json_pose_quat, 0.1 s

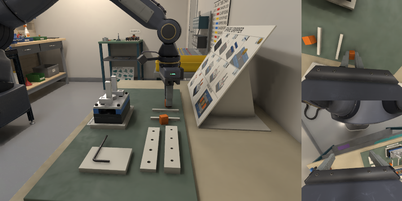R 274 -121 320, 0 0 -100, 0 100 0, 110. L 558 391 29, 0 0 -100, -42 91 0, 16. Base. Camera 693 -208 266, -29 89 -36, 95 31 -1
{"right": {"position": [0.274, -0.121, 0.320], "rotation": [0.001, 0.000, -1.000, 0.001], "gripper": 0.110}, "left": {"position": [0.558, 0.391, 0.029], "rotation": [0.000, -0.213, 0.977, 0.000], "gripper": 0.016}, "base": [0.000, 0.000, 0.000]}

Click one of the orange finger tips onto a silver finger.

{"right": {"rotation": [0.000, 0.000, -1.000, 0.001]}, "left": {"position": [0.558, 0.391, 0.044], "rotation": [0.001, -0.213, 0.977, 0.001], "gripper": 0.000}}
